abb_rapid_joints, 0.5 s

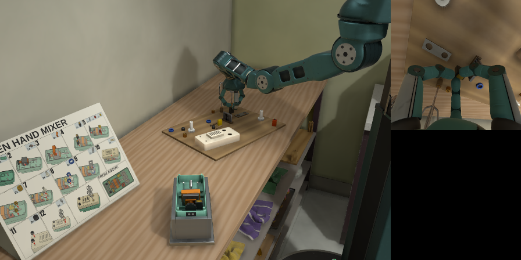R joints 51 56 45 -40 -97 -98, 381 -488 61, 0 0 -100, 76 65 0, 12, tips 0 -12 133, 14 8 137, -12 7 136. Torso joints 627. Base. Camera 511 1020 702, 2 -89 -45, -100 -2 -1
MoveAbsJ [51.2,55.8,45.0,-40.4,-97.1,-98.0], vmax, fine, tool0;
g_MoveTo 11.6;
Set_thumb [0.0,-11.6,133.5];
Set_index [14.1,8.1,136.7];
Set_middle [-12.4,7.2,136.4];
Set_torso [626.5];
Set_base [0.0,0.0,0.0];

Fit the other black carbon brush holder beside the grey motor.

MoveAbsJ [51.0,47.2,62.9,-38.9,-96.4,-113.8], vmax, fine, tool0;
g_MoveTo 0.0;
Set_thumb [0.0,-11.5,133.3];
Set_index [6.9,4.0,132.1];
Set_middle [-5.7,3.3,131.9];
